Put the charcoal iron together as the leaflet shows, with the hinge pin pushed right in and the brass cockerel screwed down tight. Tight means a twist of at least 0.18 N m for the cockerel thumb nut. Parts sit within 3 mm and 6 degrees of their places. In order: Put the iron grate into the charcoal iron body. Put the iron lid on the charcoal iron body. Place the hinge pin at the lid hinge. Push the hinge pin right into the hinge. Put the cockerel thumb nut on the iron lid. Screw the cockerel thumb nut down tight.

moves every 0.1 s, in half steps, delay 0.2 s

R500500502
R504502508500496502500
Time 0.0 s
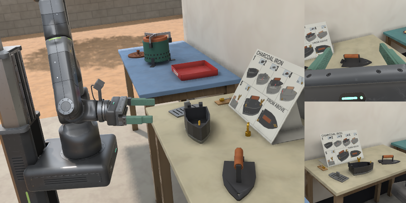C521 R492596488599507493492505400110e426500513

R507504518500488506494
R514508541499478510500
R520512567501466512488
R529516592501454516500
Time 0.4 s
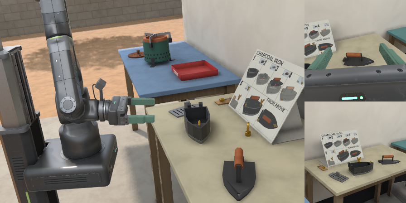C521 R493596491600510499498505400110e427499514

R536522610499444518482
R537526622497438518500
R533526624495436520493
R531526622491436518500
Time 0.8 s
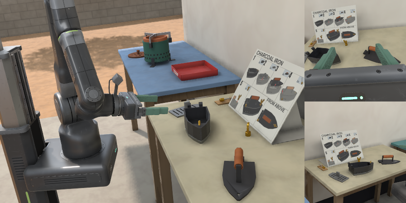C521 R500601512591522535534506406092e431499519

R529526622489434515495
R529526620487436513500
R529526618485438511500
R527528616483440511500
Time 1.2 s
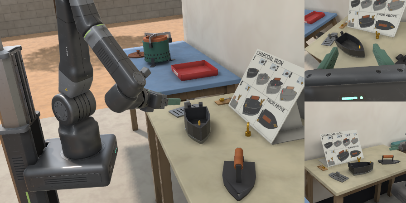C521 R507607539561536571574508433080e440499523

R528528612481442509500
R530528610482446505500
R530528608482450501500
R530530606480454499500
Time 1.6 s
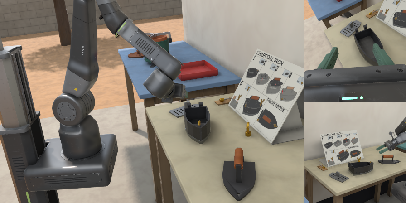C521 R514613565521549584595508471080e454502530

R530530606480458499500
R530530606480462497500
R532532604480466493500
R532532602480470491500
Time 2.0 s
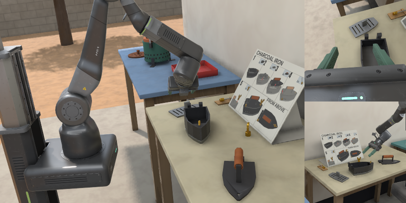C521 R521620589492562578600506505080e467507543

R532534600482472491500
R534536600482476491500
R532540598481478489500
R527540590483482487500
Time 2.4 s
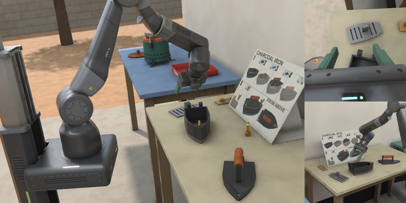C521 R527626609480572566597503525080e477514559

R524538575485486489500
R517536555486490491500
R508532539488492493500
R503522522492496496500
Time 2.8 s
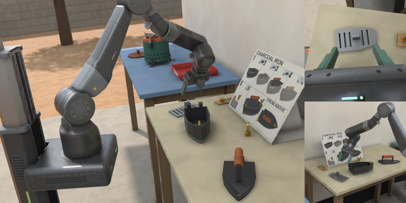C521 R535637631478583551591500540080e482523575

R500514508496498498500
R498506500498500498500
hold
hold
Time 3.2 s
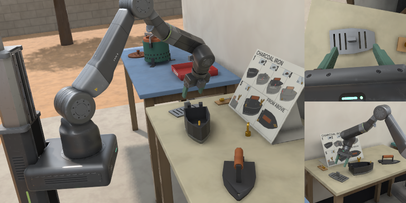C521 R536642635478586545590500543080e484528582

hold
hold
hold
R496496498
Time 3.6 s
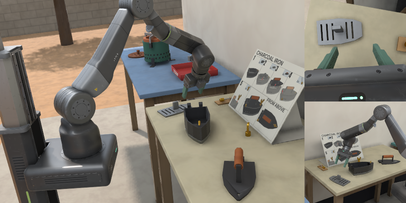C521 R536642635479587545590500543080e484528582

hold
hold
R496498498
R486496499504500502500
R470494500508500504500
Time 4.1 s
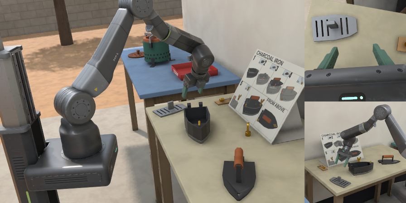C521 R535642635479587545590500543080e484527582

R450492501512498505500
R436492502514498505500
R434496504512500507500
R440502507510500507500
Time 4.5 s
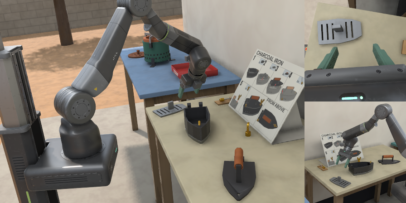C521 R531641636477584549590500543080e482525580

R454508507510500505500
R468510506508498504500
R482508505
R492506504502500500500
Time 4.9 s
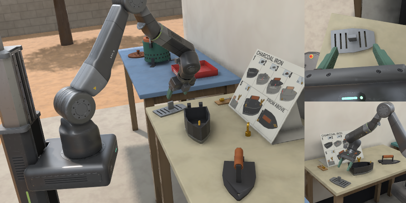C521 R517641637473579556590500543080e478522580

hold
hold
hold
R496506504500500500478
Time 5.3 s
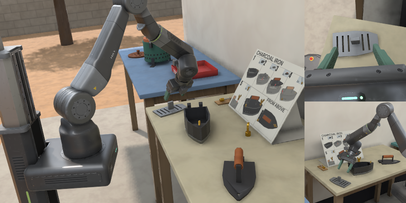C521 R514643638472577558590500544080e479523581

R491516512500500500470
R487530521
R482540529
R482540529
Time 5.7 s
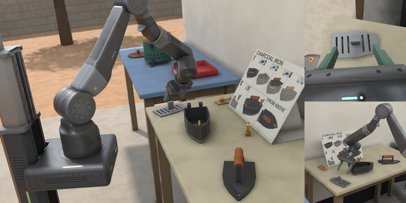C521 R514645640472577558590500544080e479524582

R485532525
R489526519
R489520515
R493514510
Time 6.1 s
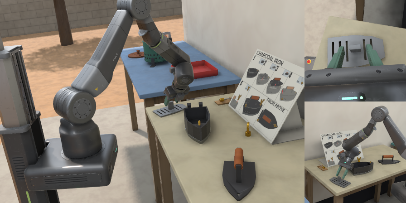C521 R511654646472577558590500544050e481530588

R496506506500500500460
R496502502500500500460
R498500498500500500460
R498498498
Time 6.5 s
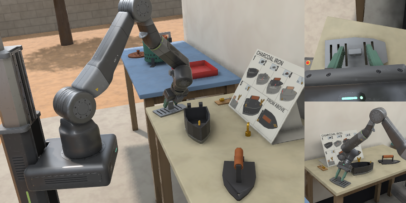C521 R509658649472577558590500544050e482532591

R498498498500500500465
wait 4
R498488498
R500476498500502500500
R502452498504508498500
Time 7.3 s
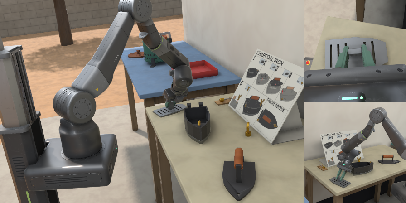C521 R509658649472577557590500544028e482532591

R506432492508518494500
R515418475512536493500
R526414459514554493500
R533424444514564495500
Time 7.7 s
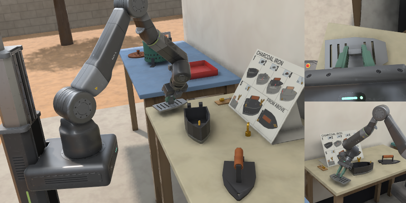C521 R510651649475576560592498540028e478525587

R538438434512568497500
R542450426510570499500
R543458420508570498500
R543466414506570500500
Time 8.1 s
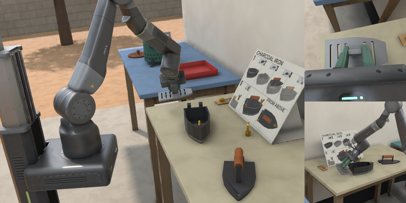C521 R517633637513569571599491491028e466512571

R541472410504570502500
R541480410504570502500
R539486412504568504500
R532494424504558506500
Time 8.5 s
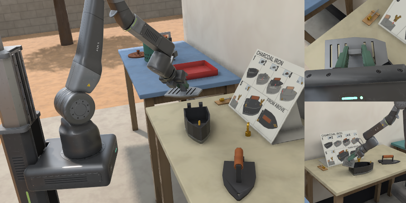C521 R527625619549566557580494440028e457505561

R525496439502548506500
R521500445500544506500
R521506441499548510500
R522512437501554514500
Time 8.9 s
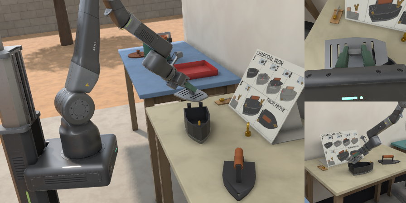C521 R534624603566567535549497413028e454503557

R515518447501548514500
R508522464499536512500
R503518480500524508500
R500510492500512504500
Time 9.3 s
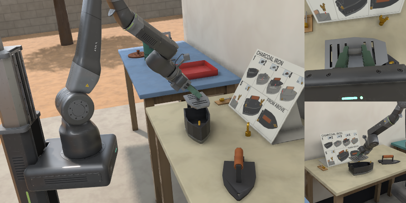C521 R539626590568573508512500401028e457504557

R498504496500506502500
hold
hold
R492504498
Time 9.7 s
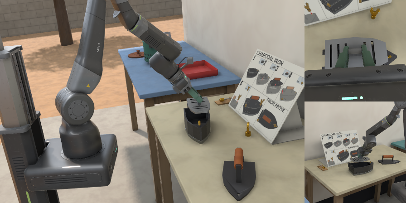C521 R540630586564577497496500400028e461506558

R486516497
R486530497
R488540497
R492544500
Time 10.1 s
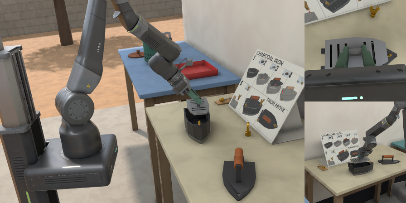C521 R539632586564577497496500400028e462506559

R496542500
R498540500
R498538498
R498534498
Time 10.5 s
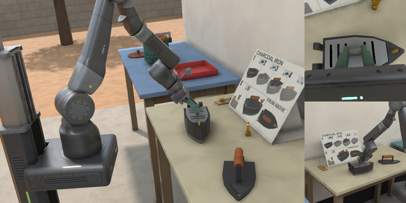C521 R537642586564577497496500400028e468511565

R498530500
R496524500
R496516498
R496510498
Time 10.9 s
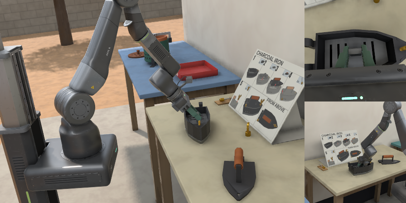C521 R538650586564577497496500400028e474516571

R498506498
R498502498
hold
hold
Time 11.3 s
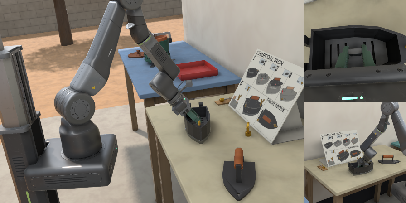C521 R537654586564577497496500400028e476518574

R498500498500500500522
hold
hold
R498498498
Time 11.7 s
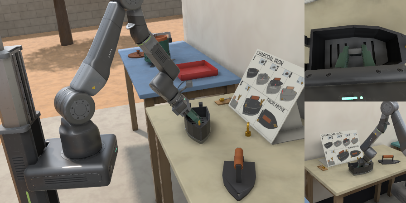C521 R537654586564577498496500400028e477518574

R496490500
R492476500
R484456499
R476440497500498498504
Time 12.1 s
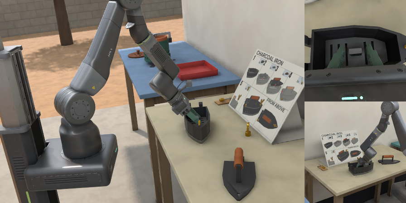C521 R537653586564577498496500400050e476518573

R474432493494490496500
R477432483486482493511
R483442449473472488500
R493454413459462486509
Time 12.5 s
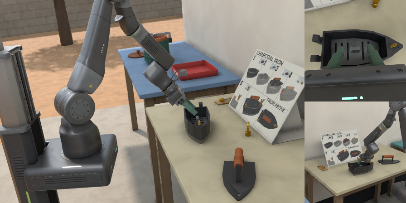C521 R533642586565576498499498400054e465510566

R502466392455462487500
R507476382455468489506
R509484380454474491500
R513490381456478496500
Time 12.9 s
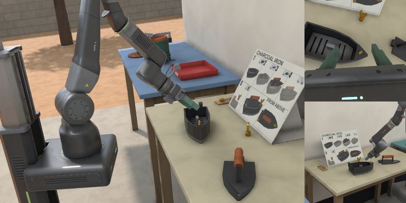C521 R531631569572569496523471407074e455503557

R515496381458480500500
R517500379460482502500
R517506379460482504500
R519510381460482504500
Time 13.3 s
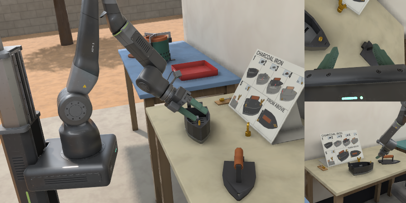C521 R534629540576564488539439431080e456503549

R523516383462482506500
R526522389465482508500
R527526405469482508500
R526530425473482509500
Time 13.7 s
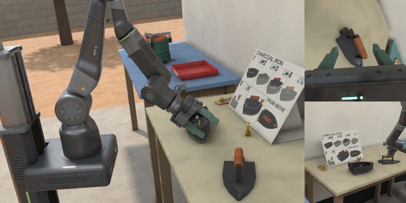C521 R539631514576562481551425458080e465506541

R521532449479484509500
R518528469486486507500
R511518485492490504500
R506510494496496502500
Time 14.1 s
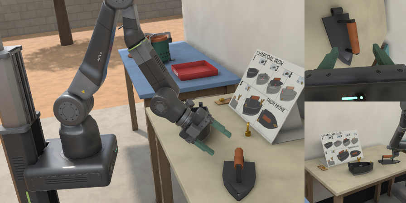C521 R545638499574564480560423479080e476512532

R502502498
hold
R498498500500500500500
hold
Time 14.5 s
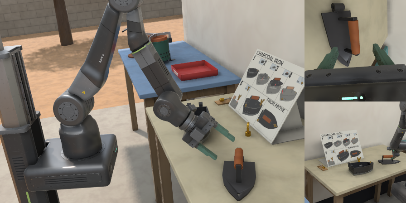C521 R546640498574564480562423483080e480514530

R498500500500500500481
R504506498
R514512497500500500474
R529526492
R539536488
R539536490
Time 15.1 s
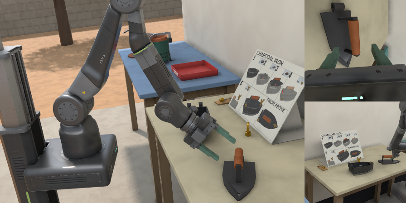C521 R548642497574565480562424483063e482516529

R533528492
R524522493
R520518495
R514510497
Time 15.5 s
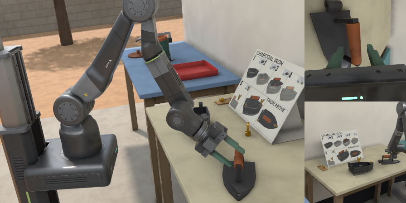C521 R556649495574565480562424483054e491523527

R508506498500500500460
R502502500500500500460
R498500500500500500460
R498498500
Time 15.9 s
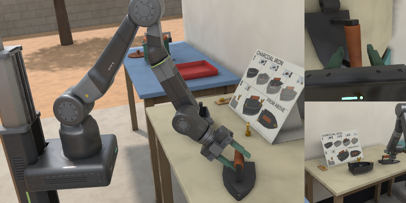C521 R560652494574565480562424483054e494526526

R498498500500500498460
hold
hold
hold
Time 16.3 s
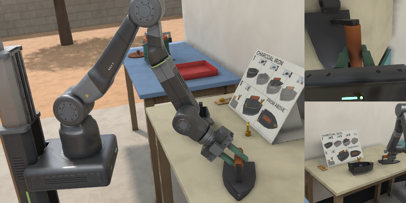C521 R560652494574565480563424483027e495527526

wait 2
R498488500500500500500
R498476500
R500450504498500496500
R495430514496502492500
R490416541497500488500
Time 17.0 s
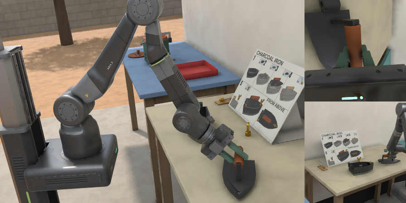C521 R560650494573565480563424483027e493525526

R484418567495498488500
R481428587495496488500
R478442599496492492500
R478454605498490494500
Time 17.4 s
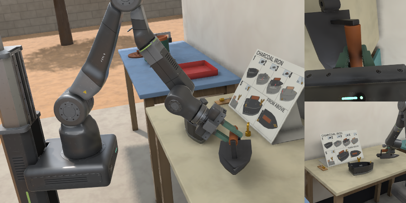C521 R558633504578558478557419486027e480514533

R478462607498490494500
R476470609500490496500
R474476611500488498500
R474480613500488498500
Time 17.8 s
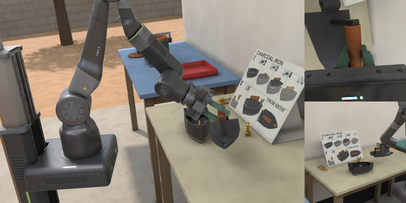C521 R554625525582555482554416491027e468507544

R476482613502488500500
R476486613502488502500
R474490613502488502500
R474498613502490504500
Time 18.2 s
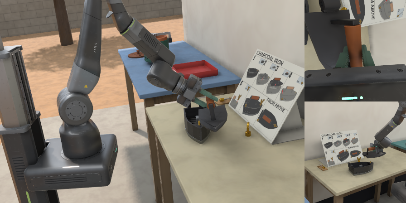C521 R547621552583555490555416495027e458504551

R474502609504490506500
R476508597504492506500
R479514579502496508500
R485520557499498510500
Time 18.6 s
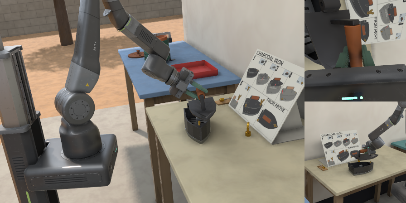C521 R542621576581558497558419497027e454503558

R490520535499500510500
R495516518502502506500
R496508506
R496500500500500500500
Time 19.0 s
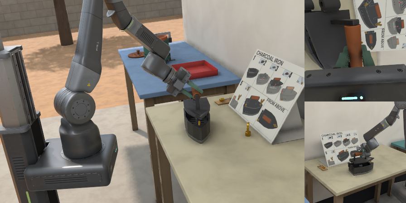C521 R539626588577564497564423498027e456505563

hold
R498496498
R498496498500500500500
hold
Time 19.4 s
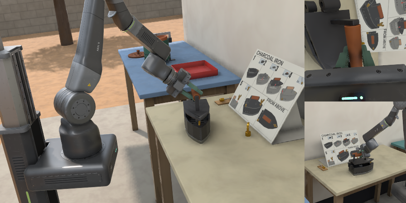C521 R539627588576565497565424497027e457506564

hold
R498500498
R498506498
R496506498
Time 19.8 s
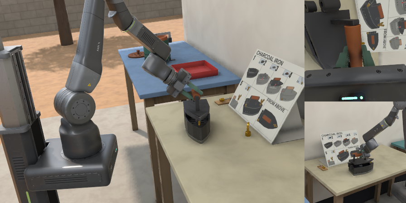C521 R539628588576565497565424497027e458506564

R496504498
R496504498
R498502498
R496500498
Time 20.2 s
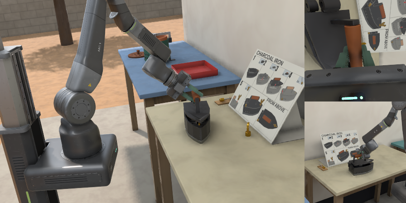C521 R539630588576565497565424498027e459507566

R496498500
R496498500500498500500
hold
R496498498
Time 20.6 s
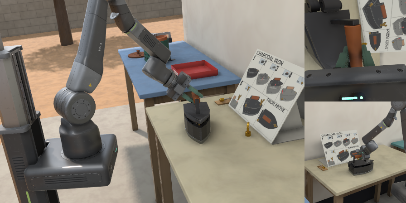C521 R539631588576565497565424498027e460507567

R496500498
R496502498
R498506498
R498508498
